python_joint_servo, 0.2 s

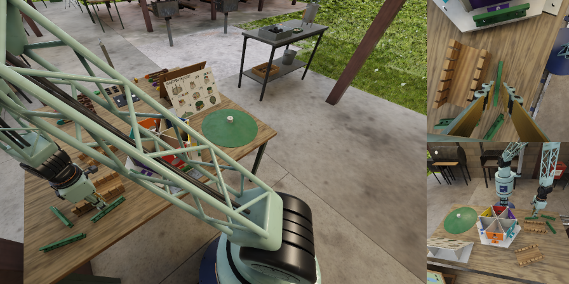R joints -35 47 115 -1 18 116, 597 397 83, 0 0 -100, -99 -17 0, 23. Torso joints 160. Base. Camera 43 162 848, 53 -40 -74, -61 -80 0
arm.servo_j([-0.612, 0.826, 2.008, -0.009, 0.308, 2.026])
arm.gripper.move(0.023)
torso.move(0.160)
base.move(0.000, 0.000, 0.000)

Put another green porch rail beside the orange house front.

arm.servo_j([-0.613, 0.832, 2.008, -0.007, 0.303, 2.023])
